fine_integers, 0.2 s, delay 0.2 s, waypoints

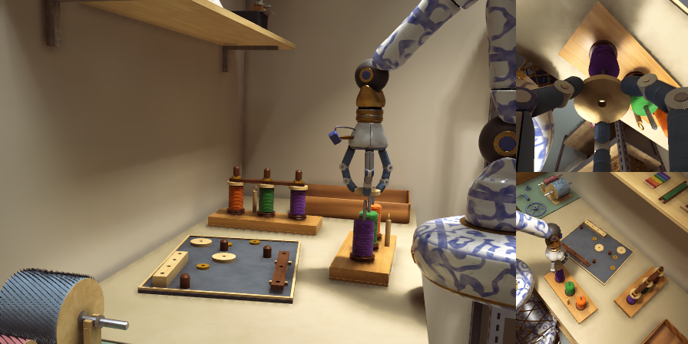R 338 -79 988, 0 0 -100, 18 -98 0, 48, tips 0 -29 147, 25 15 146, -33 20 147. Base. Camera 258 1121 1189, 27 -95 -14, -96 -27 2
33820,-7883,98840,31285,2759,31,4829,0,-2865,14659,2537,1453,14602,-3321,1956,14653,0,0,0

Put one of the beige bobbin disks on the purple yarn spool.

33675,-7864,98620,31356,2883,27,3404,0,-1910,14369,1345,895,14166,-1867,1126,14258,52,-14,10
